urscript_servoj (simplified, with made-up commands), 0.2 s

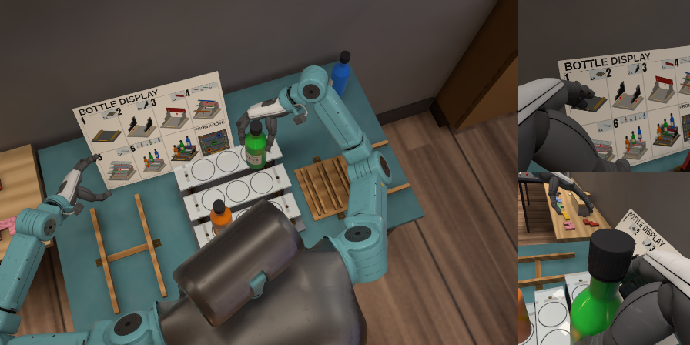R joints 52 33 -18 102 87 -100 9, 448 -158 322, -41 32 -86, 66 75 -4, 50, tips 16 15 127, 26 79 127, 4 81 125. L joints 54 75 -53 113 88 -38 43, 496 249 271, -2 -65 -76, -100 2 0, 92, tips 18 -23 124, 24 -129 111, 4 -132 118. Torso joints 314. Base. Camera -76 54 1493, 35 -15 -93, -37 -93 1
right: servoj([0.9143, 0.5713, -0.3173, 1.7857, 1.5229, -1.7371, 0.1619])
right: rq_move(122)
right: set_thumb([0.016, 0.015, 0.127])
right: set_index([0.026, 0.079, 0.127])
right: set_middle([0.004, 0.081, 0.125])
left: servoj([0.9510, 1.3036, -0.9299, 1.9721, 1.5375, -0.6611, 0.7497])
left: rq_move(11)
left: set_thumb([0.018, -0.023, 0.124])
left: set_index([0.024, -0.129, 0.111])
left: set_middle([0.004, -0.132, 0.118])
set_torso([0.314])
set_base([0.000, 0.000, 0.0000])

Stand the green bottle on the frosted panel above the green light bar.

right: servoj([0.9674, 0.5532, -0.4084, 1.7369, 1.6015, -1.7512, 0.0595])
right: rq_move(161)
right: set_thumb([0.019, 0.041, 0.123])
right: set_index([0.024, 0.066, 0.125])
right: set_middle([0.004, 0.069, 0.123])
left: servoj([0.9497, 1.3054, -0.9298, 1.9737, 1.5381, -0.6594, 0.7496])
left: rq_move(10)
set_base([0.000, 0.000, 0.0003])
